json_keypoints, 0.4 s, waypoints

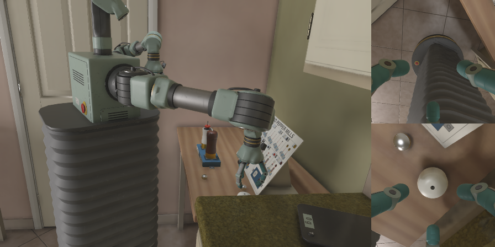R 412 -392 92, -1 0 -100, -34 -94 0, 64, tips 0 -41 146, 35 20 146, -35 20 146. L 343 217 327, 0 0 -100, 82 -57 0, 65, tips 0 40 146, 35 -20 146, -35 -20 146. Base. Camera -282 -954 605, 55 77 -33, 82 -57 4
{"right": {"points": [413.1, -391.7, 212.1, 426.9, -352.1, 92.0, 398.1, -431.5, 92.2], "thumb": [0.0, -40.6, 146.5], "index": [34.7, 20.3, 146.4], "middle": [-34.7, 19.8, 146.5]}, "left": {"points": [343.0, 216.8, 446.6, 378.1, 192.3, 326.7, 308.7, 240.8, 326.4], "thumb": [0.0, 40.3, 146.5], "index": [34.9, -19.8, 146.4], "middle": [-35.1, -20.4, 146.2]}, "base": [0.0, 0.0, 0.000]}

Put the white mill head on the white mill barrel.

{"right": {"points": [411.3, -391.8, 139.9, 425.7, -351.4, 20.0, 397.4, -431.4, 19.7], "index": [34.9, 20.6, 146.4], "middle": [-35.1, 19.9, 146.5]}, "left": {"points": [342.6, 216.9, 446.6, 378.0, 192.2, 326.8, 308.0, 241.0, 326.5], "thumb": [0.0, 40.5, 146.5], "index": [34.7, -19.8, 146.4], "middle": [-35.7, -20.6, 146.2]}}
